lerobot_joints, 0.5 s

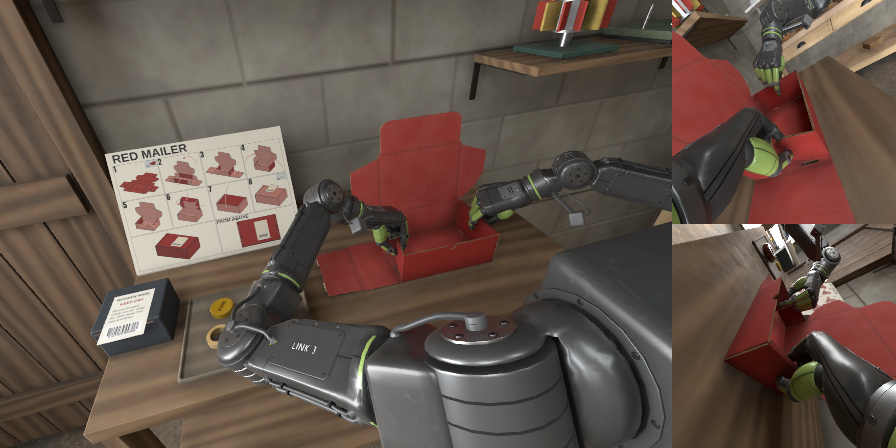R joints 54 53 -58 114 79 -46 -36, 480 -109 893, 42 15 -90, 14 96 23, 0, tips 13 38 123, 17 55 124, 7 46 61, -10 43 56, -22 42 51. L joints 54 40 -48 92 102 -72 -43, 470 99 888, -9 -26 -96, -15 96 -25, 0, tips 15 -40 123, 17 -53 124, 7 -45 62, -10 -43 56, -22 -42 51. Torso joints 358. Base. Camera -64 351 1379, 80 -17 -57, -26 -96 -8
{"right_j1.pos": 54.3, "right_j2.pos": 53.2, "right_j3.pos": -58.1, "right_j4.pos": 114.0, "right_j5.pos": 79.0, "right_j6.pos": -45.7, "right_j7.pos": -36.3, "right_grip.pos": 0, "right_thumb_x.pos": 12.7, "right_thumb_y.pos": 37.9, "right_thumb_z.pos": 122.7, "right_index_x.pos": 17.3, "right_index_y.pos": 55.4, "right_index_z.pos": 124.0, "right_middle_x.pos": 7.0, "right_middle_y.pos": 46.3, "right_middle_z.pos": 61.2, "right_ring_x.pos": -9.8, "right_ring_y.pos": 42.5, "right_ring_z.pos": 56.0, "right_little_x.pos": -22.0, "right_little_y.pos": 41.7, "right_little_z.pos": 50.7, "left_j1.pos": 53.8, "left_j2.pos": 40.3, "left_j3.pos": -48.3, "left_j4.pos": 92.0, "left_j5.pos": 102.4, "left_j6.pos": -71.6, "left_j7.pos": -42.5, "left_grip.pos": 0, "left_thumb_x.pos": 14.8, "left_thumb_y.pos": -40.0, "left_thumb_z.pos": 122.5, "left_index_x.pos": 17.2, "left_index_y.pos": -53.1, "left_index_z.pos": 124.1, "left_middle_x.pos": 6.5, "left_middle_y.pos": -44.8, "left_middle_z.pos": 62.2, "left_ring_x.pos": -9.9, "left_ring_y.pos": -43.4, "left_ring_z.pos": 56.0, "left_little_x.pos": -21.9, "left_little_y.pos": -42.0, "left_little_z.pos": 50.5, "t1.pos": 358.0, "forward.pos": 0.0, "left.pos": 0.0, "turn_left.pos": 0.0}

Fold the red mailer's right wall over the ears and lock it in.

{"right_j1.pos": 53.5, "right_j2.pos": 52.5, "right_j3.pos": -59.1, "right_j4.pos": 112.7, "right_j5.pos": 78.5, "right_j6.pos": -45.3, "right_j7.pos": -37.2, "right_grip.pos": 0, "right_thumb_x.pos": 18.7, "right_thumb_y.pos": 67.6, "right_thumb_z.pos": 107.9, "right_index_x.pos": 22.3, "right_index_y.pos": 26.7, "right_index_z.pos": 108.1, "right_middle_x.pos": 6.9, "right_middle_y.pos": 44.9, "right_middle_z.pos": 63.1, "right_ring_x.pos": -10.0, "right_ring_y.pos": 42.8, "right_ring_z.pos": 56.7, "right_little_x.pos": -21.7, "right_little_y.pos": 41.7, "right_little_z.pos": 50.6, "left_j1.pos": 57.7, "left_j2.pos": 40.3, "left_j3.pos": -47.0, "left_j4.pos": 93.1, "left_j5.pos": 103.6, "left_j6.pos": -74.4, "left_j7.pos": -38.6, "left_grip.pos": 0, "left_thumb_x.pos": 13.9, "left_thumb_y.pos": -36.5, "left_thumb_z.pos": 122.5, "left_index_x.pos": 16.5, "left_index_y.pos": -57.8, "left_index_z.pos": 124.3, "left_middle_x.pos": 6.5, "left_middle_y.pos": -44.8, "left_middle_z.pos": 62.2, "left_ring_x.pos": -10.1, "left_ring_y.pos": -42.7, "left_ring_z.pos": 55.8, "left_little_x.pos": -21.5, "left_little_y.pos": -42.1, "left_little_z.pos": 50.6, "t1.pos": 357.9, "forward.pos": 0.1, "left.pos": 0.0, "turn_left.pos": 0.0}
